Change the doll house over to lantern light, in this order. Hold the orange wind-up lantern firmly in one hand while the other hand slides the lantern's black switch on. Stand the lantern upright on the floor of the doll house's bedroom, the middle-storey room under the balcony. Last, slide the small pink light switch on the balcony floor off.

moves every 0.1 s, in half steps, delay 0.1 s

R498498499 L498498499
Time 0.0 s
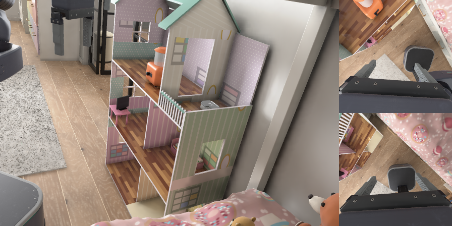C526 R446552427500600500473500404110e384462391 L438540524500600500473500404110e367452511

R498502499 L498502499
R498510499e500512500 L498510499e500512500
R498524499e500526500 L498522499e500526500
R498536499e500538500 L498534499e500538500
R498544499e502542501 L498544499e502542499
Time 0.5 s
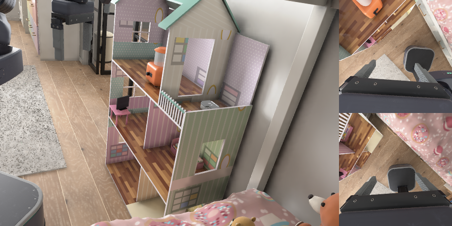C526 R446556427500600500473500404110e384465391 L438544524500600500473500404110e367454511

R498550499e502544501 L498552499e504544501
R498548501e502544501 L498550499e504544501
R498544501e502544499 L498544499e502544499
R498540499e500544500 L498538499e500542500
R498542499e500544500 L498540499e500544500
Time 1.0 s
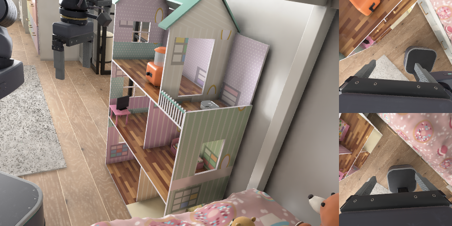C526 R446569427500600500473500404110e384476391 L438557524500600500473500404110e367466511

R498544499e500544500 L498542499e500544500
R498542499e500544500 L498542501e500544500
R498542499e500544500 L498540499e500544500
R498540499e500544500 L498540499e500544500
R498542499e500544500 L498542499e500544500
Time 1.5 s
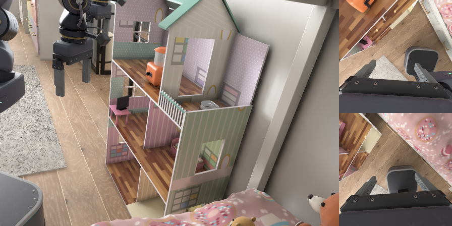C526 R446580427500600500473500404110e384488391 L438568524500600500473500404110e367477511

R498542499e500544500 L498542499e500544500
R498542501e500544500 L498542499e500544500
R500540500e500544500 L498540499e500542500
R499538498e500544500 L498538501e500544500
R498530499e497540497 L498530499e496544499
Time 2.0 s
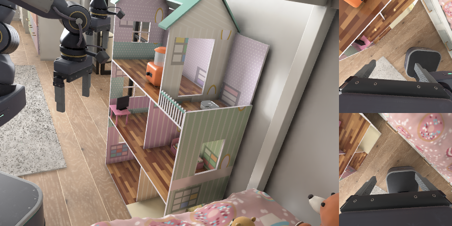C526 R446592427500600500473500404110e384499391 L438580524500600500473500404110e367489511

R498518499e495528497 L498516499e496530499
hold
hold
hold
hold
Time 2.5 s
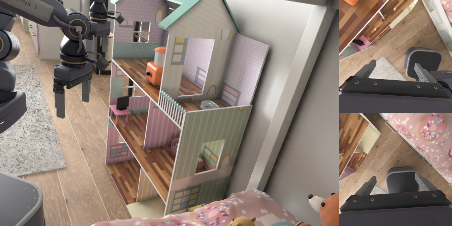C526 R446595427500600500473500404110e383505391 L438583524500600500473500404110e366495511

hold
R502500508501496496460 L507500504498500494500
R507500519503492489460 L519500509496500487500
R514500535507488481460 L534502517493500477500
R520500546507484475500 L544502523491500469500
R524500553508480471460 L551500527489500463500
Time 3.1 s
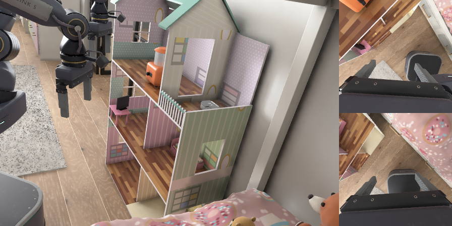C526 R448595431507600503478504403106e383505391 L442583526509600497473500404110e367495511

R524498555510480470460 L554498528489500462500
R524498555510480470460 L554498530489500462500
R525498557510478468460 L554498530489500462500
R525500557510478468460 L554498530491500461500
R525498559511478468466 L556496529491498461500
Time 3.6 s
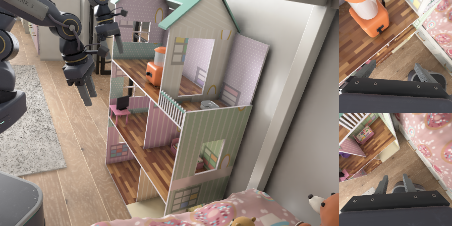C526 R454596446531594514499515401034e381504395 L456584534540591487472499404110e369495511

R525498559512480469500 L554496530489498462500
R525498559510478468500 L554496530489500462500
R524498560510478468500 L553496531489500462500
R521494558510480468500 L553494531489500462500
R521496558510480470500 L553492531488500460500
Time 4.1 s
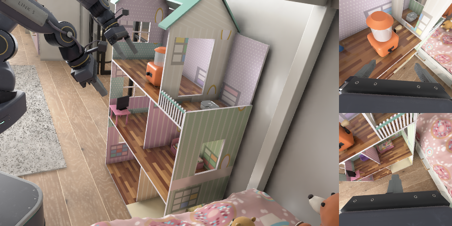C526 R461595462552580531524521405000e381505402 L471583543568570480473499404110e380498515

R522496560510478468500 L552492529488500460500
R524496560510478468500 L550492529491500461500
R520494561511478468500 L545492526492500465500
R519494559511478468500 L533494520492498473500
R519494557510480468500 L520494511495498483500
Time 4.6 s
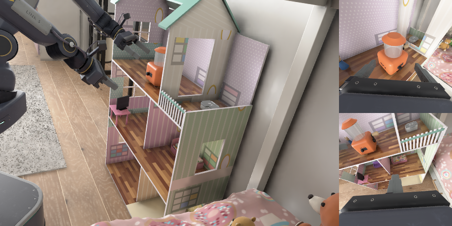C526 R467595478564560549547520414000e380509416 L485582551587542475472500404110e392506523

R521492558510480468500 L508496506497500490500
R520494561510478468500 L502496501
R519494557510478470500e513548552
R517494558512480469500e516552547
R516494556510480470500e520552540
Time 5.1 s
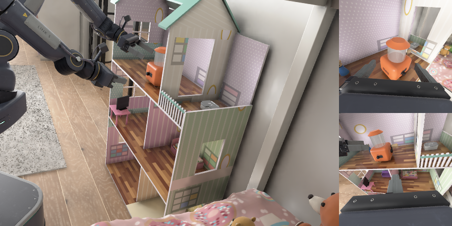C526 R473594494566537566567511427000e381519431 L488582553591534474473500404110e395508526

R514494550509482472500 L498498499
R509494537507486479500
R504498522504492486500
R500496508502496493500
hold
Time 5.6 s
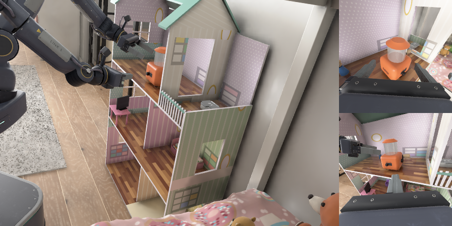C526 R476593505562518577578501437000e386529438 L488582553590534474473500404110e395508526

hold
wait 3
L498496499
R498496499 L495496497
hold
hold
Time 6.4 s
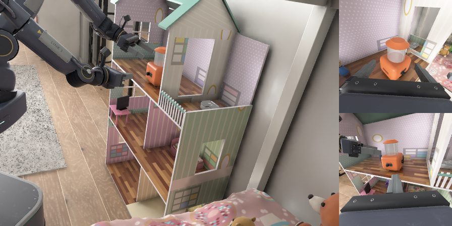C526 R476593506561518577578500438000e386530438 L487582552590534474473500404110e395508526

hold
L515498494
L534500488
L551502481
L558504479
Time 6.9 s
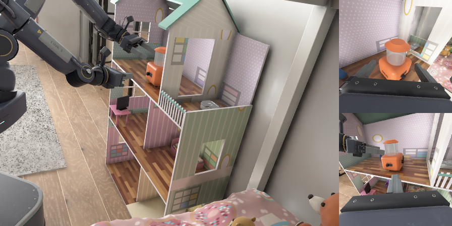C526 R476593506561518577578500438000e386530438 L492582551590534474472500404110e396509526

L564504475
L560504478
L553502481
L538502487
L519498493
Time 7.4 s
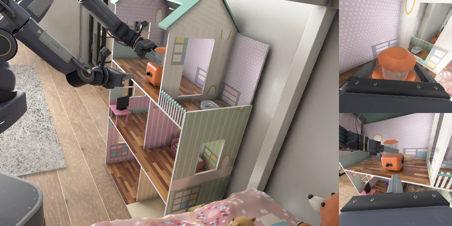C526 R476593506561518577578500438000e386530438 L508583546590534474472500404110e404514526

hold
hold
hold
L498498499502500499460
L498498499502500499460
L498496499500500500460
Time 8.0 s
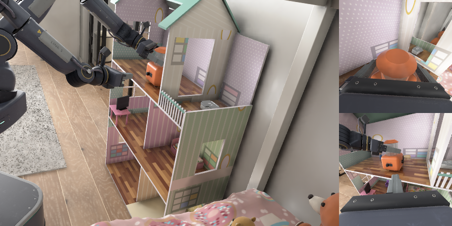C526 R476593506561518577578500438000e386530438 L510584546590534474473500404110e405515526

hold
L498496499500500500460
L498498499500500500460
L498498499500500500460
L498498499500500500490
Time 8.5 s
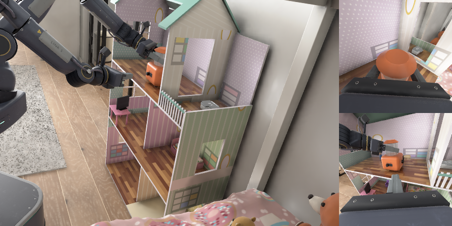C526 R476593506561518577578500438000e386530438 L510584546590534474473500404072e405514526

R498498501 L498496499500500500490
R497498511 L498484499500500500490
R497500526 L496472493
R495500547 L488462472
R494500564 L480466452
R491500571 L475474436
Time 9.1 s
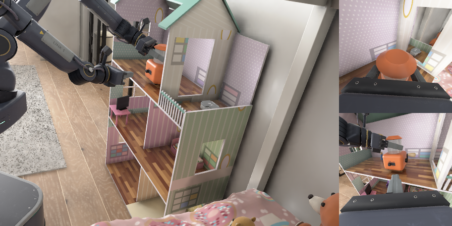C526 R476593513561518577578500438000e385532440 L508579542590535475473500404072e403512524

R493500569501500498500 L474484433
R494500552 L478490446
R493500533 L486492465
R494498516500500500500 L491494482
hold
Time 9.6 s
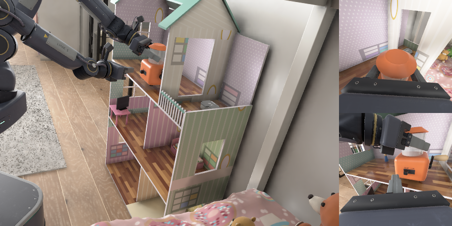C526 R474593527561517577578500438000e384539446 L504577529590534475473500404072e396505520

hold
L498496499
R500498500
R509498504
R521498508
R528498511e520530498
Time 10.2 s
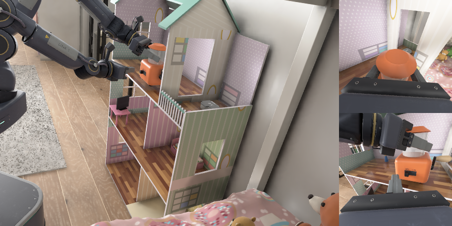C526 R476593528561517577578500438000e385540447 L503577529590534474473500404072e396505520

R528496511e522530496
R522498498e519518493
R513496486500500500500e514504490
R509498481e511500488
R509498481e509500489
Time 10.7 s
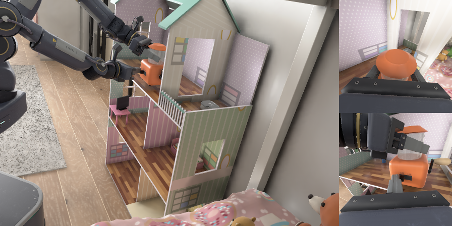C526 R482593528561517577578500438000e389544445 L504577529590534474473500404072e396505520

R508498479e510498491
R507498481e508498491
R503498489e507502494
Re503504497
hold
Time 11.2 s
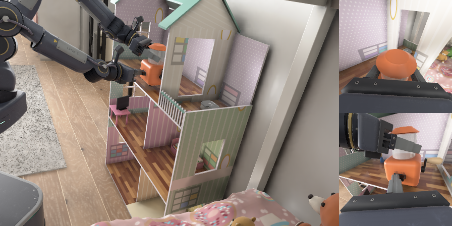C526 R484594525561517577578500438000e391543443 L504577529591534475473500404072e396505520

R499496498500500500500
hold
hold
R482498489
R464498477
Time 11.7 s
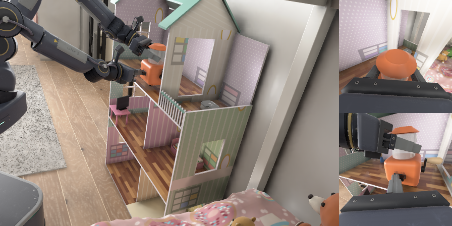C526 R484594525561517577578500438000e391543442 L504577529591534475473500404072e396506520

R441496461
R426494446500502500500e447438505
R421494429498504501500e442434502
R426494417496508501500 L494494495
R430492408497510503500 L485494485
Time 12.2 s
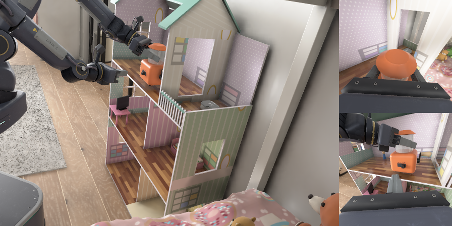C526 R468593511563518576577500436000e381530443 L503577529590534474473500404072e396505520

R432492407499510502500 L469494473
R433492407499508502500e457450479 L448494457
R434492409497508503500 L429496443500498500500
R433490407497510503500 L416496433
R434492409499510502500 L415498429500498500500
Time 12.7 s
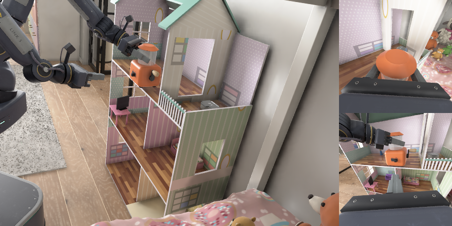C526 R451591486568522569571500430000e368515437 L492577519591535476474500403072e388501517

R433492407499510502500e463464471 L421518429
R433492407496508501500e462466469 L434544436500498500500
R437494410496508501500e466468468 L462576457
R443494419499508502500e474472466 L487598477498498501500e603536510
R459496443499506502500 L504598491e630544487
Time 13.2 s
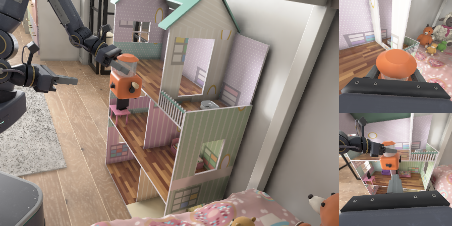C526 R434589462574525563565500424000e359505428 L477589504591534477476500403072e383499515

R473496464 L504588493500498500500e630546460
R483496478500502500500 L505584494e627558449
R490498488 L507594494e629580448
L507604494500498500500e629602448
L507606494500496500500e617616443
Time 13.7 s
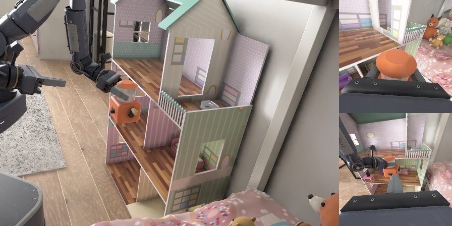C526 R429589455575526561563500422000e356501424 L479615503591534478477500403072e417514507

L506608492e602624435
L507610490500498500500e581628449
L510608491500498500500
L518604497500496500500
L531598499
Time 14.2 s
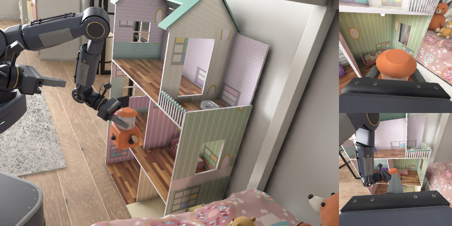C526 R430589455575526561563500422000e356501424 L482644501592534481479500402072e442546495

L552588501501498502500
L573568506
L593546511
L603526516
L611510518
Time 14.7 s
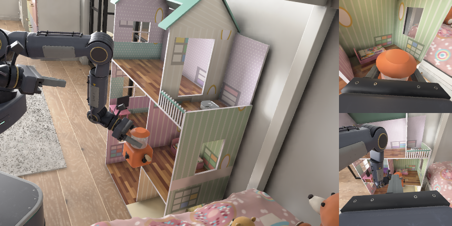C526 R430589455575526561563500422000e356501424 L500664503592534482480500402072e447567495

L605500517
L596498516
L577498513
L546504508
L523508506
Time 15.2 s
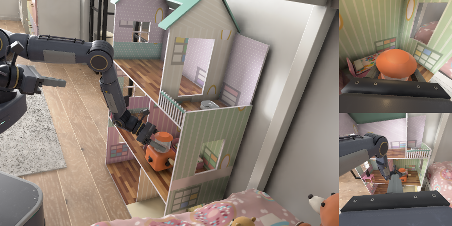C526 R430589455575526561563500422000e356501424 L524667506592535482480500402072e447574496

L507512504
L503508503
L501502502
hold
hold
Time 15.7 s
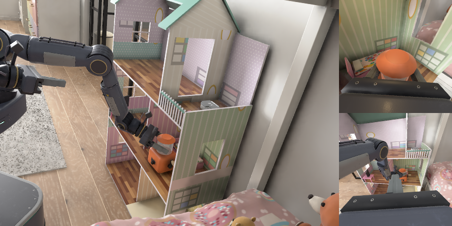C526 R429589455575526561563500422000e356501424 L526670507592534482480500402072e447579496

L498496501500500500500
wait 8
R498498499500500500540 L498498499500500500538
R498498499500500500540
R498498499500500500540
R499498498500500500540
R500498500500500500540
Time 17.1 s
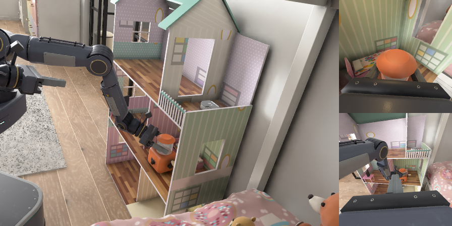C526 R429589455575526561563500422000e356501424 L526670507592534482480500402080e447579497

R498498501500500500540
R498498499499500498540 L500496500
R498498499499500498540
R498500499500500500540
R498500499500500500538 L498498499
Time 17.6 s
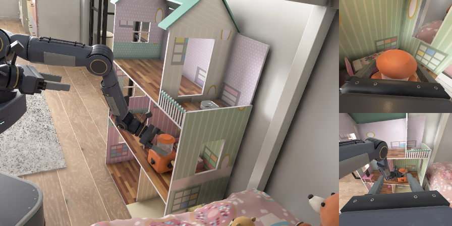C526 R430589455575526561563500422072e356501424 L526670507592534481480500402110e447579497

hold
hold
hold
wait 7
L492496502
L476496505502498499500
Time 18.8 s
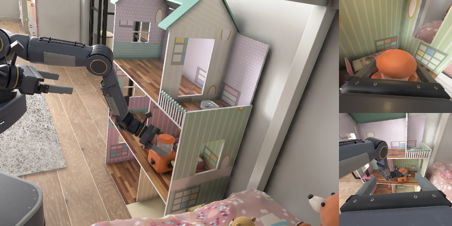C526 R430589455575526561563500422110e356501424 L526670507592534481480500402110e447579497

L455492509
L437486512500500500500
L423480516
L410476520
L406470519
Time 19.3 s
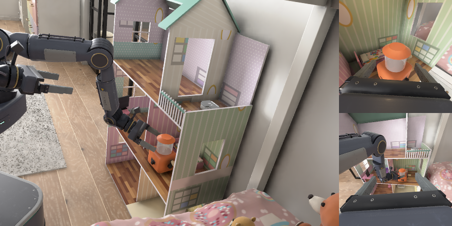C526 R430589455575526561563500422110e356501424 L511667510592535482481500402110e446573498

L404468520
L419472515
L441480513
L465486508
hold
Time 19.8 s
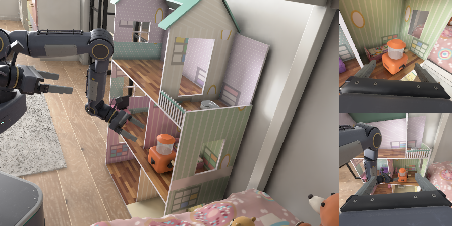C526 R430589455575526561563500422110e356501424 L491661514592535482481500402110e445566502

L496496499
hold
hold
L502486491501498502460
L503470480500496506460
L506446463501496512460
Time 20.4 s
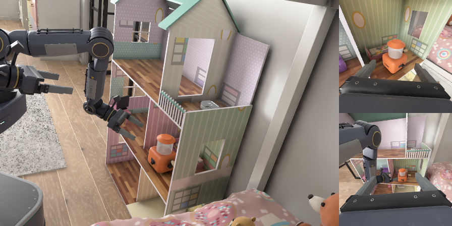C526 R430589455575526561563500422110e356501424 L490659513592536483482500402110e445564503

L507428452503494516500
L509418445501492518460e473386427
L510412441501492518460e463388392
L509414439501492518460e450400379
L509410439502490520460e432402380
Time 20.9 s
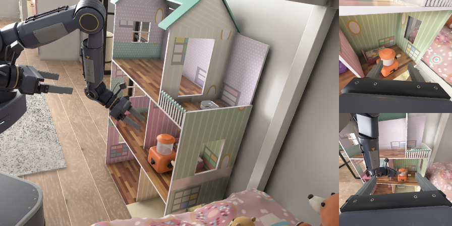C526 R430589455575526561563500422110e356501424 L492640500586549489488499401070e440539486

L510410441502490520460e419412392
L510410441501490518460e411414422
L509410439501492518460e405416453
L509410439502492520470e407420487
L510412441504492520500e414424527
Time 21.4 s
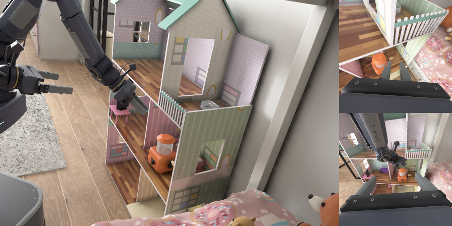C526 R430589455575526561563500422110e356501424 L495617484577564495496497400015e419515462

L510412441504490520500e428432569
L513416444502490520500
L522412446502490520500
L538420458502486520500
L553436468500480521500
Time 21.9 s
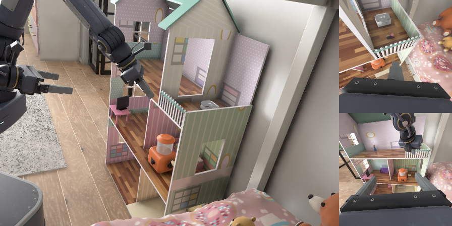C526 R430589455575526561563500422110e356501424 L500594470564577503505499400000e403500479

L565460481497472520500e557534504
L572478496494468514500e570548496
R498498501 L584492509493464512500e582564497
L592500515495466510500e591580499
L591504519494468508500e592592494
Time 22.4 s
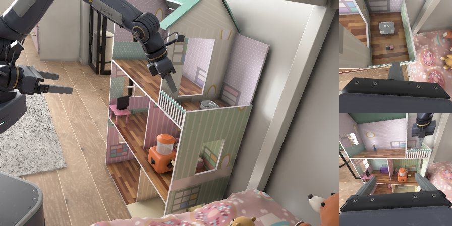C526 R430589455575526561563500422110e356501424 L520587468549586514532497405000e417510483

L583506520496470507500e583602486
L563502515497476505500e565594481
L543500511499484502500e546574478
L523496506498492501500
hold
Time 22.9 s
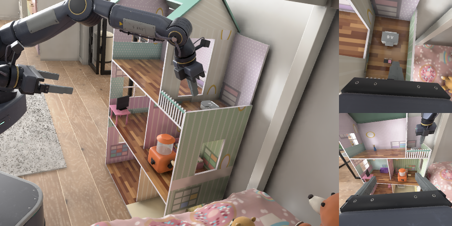C526 R430589455575526561563500422110e356501424 L537589472540589521552497414000e437533480

hold
hold
L499516498500500500500
L502536499497500505500
L504556499496500507500
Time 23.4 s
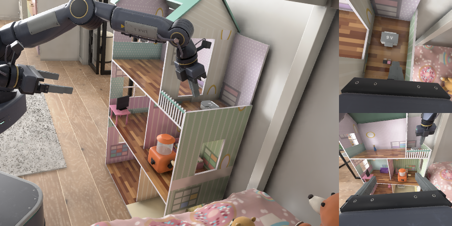C526 R430589455575526561563500422110e356501424 L537591472539590520552497415000e438536479

L504560501494500508500
L504554499496502507500
L502546499497502505500
L499536498
L496526501
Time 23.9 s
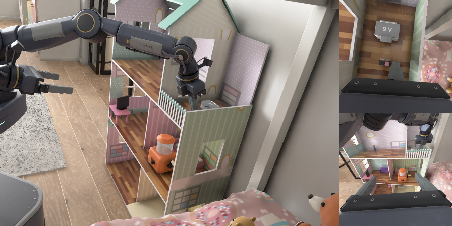C526 R430589455575526561563500422110e356501424 L539605472534593517552497414000e443546479

L493518506
L491510513
L489504518
L485498521
L483498521
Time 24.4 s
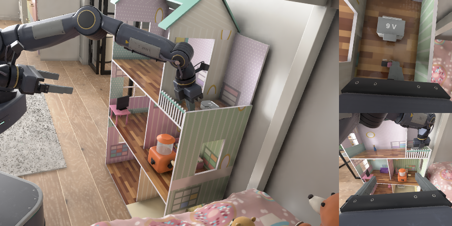C526 R430589455575526561563500422110e356501424 L537609475534593517551497414000e442544482

L485496521
L491498511
L496496501
L502490491
L508478479
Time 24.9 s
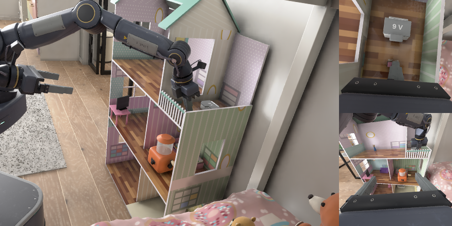C526 R430589455575526561563500422110e356501424 L536609478534593516551496414000e440540486

L511460472501498498500
L507446475503498495500
L503426480506500492500
L498418486507500490500
L495430491505500490500
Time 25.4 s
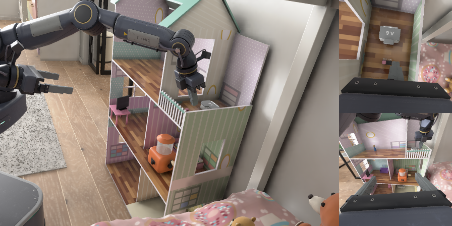C526 R430589455575526561563500422110e356501424 L538596473537591519552497415000e440540481

L496456493503500495500
L497478497501500498500
hold
L498496501
hold
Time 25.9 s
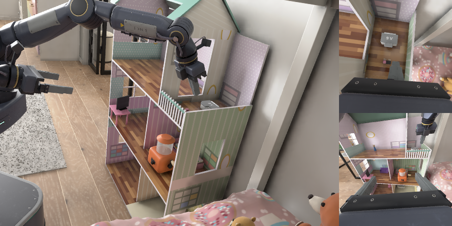C526 R430589455575526561563500422110e356501424 L537588472541589521552497415000e438535480

hold
L483490492500500500540
L468482484500500500540
L447474474500500500540
L428474467500500500540
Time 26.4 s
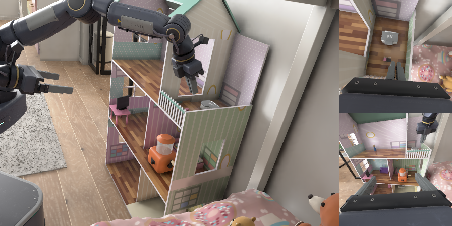C526 R430589455575526561563500422110e356501424 L534586470541589521552497415011e436532481

L418478461500500500540
L419486463500500500540
L437492470498500501540
L457494481499500502540
L478498490501500502535
